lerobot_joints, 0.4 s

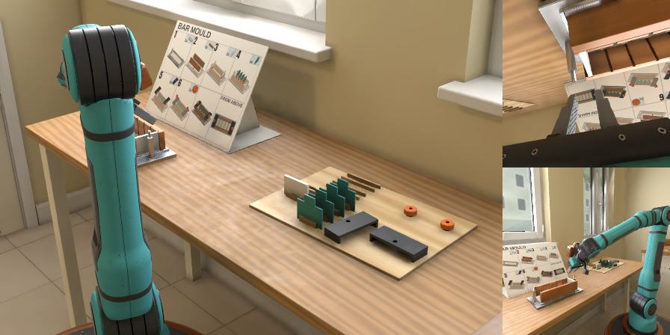R joints -81 -16 129 -52 65 99, 287 415 901, 73 6 -68, -8 100 0, 28. Camera -245 -1209 1561, 41 80 -43, 88 -47 -3
{"j1.pos": -81.2, "j2.pos": -15.8, "j3.pos": 128.7, "j4.pos": -52.4, "j5.pos": 65.0, "j6.pos": 99.3, "grip.pos": 25}

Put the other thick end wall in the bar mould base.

{"j1.pos": -72.6, "j2.pos": -18.6, "j3.pos": 129.3, "j4.pos": -50.7, "j5.pos": 74.3, "j6.pos": 103.9, "grip.pos": 25}
